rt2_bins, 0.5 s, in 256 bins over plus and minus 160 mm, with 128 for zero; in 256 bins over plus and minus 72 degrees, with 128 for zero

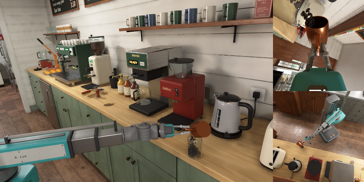R 201 -836 167, 1 -100 3, 59 3 81, 10. Camera -547 -693 627, 94 9 -33, 7 -99 -7

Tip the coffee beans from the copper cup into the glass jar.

0 141 131 132 125 153 123 255
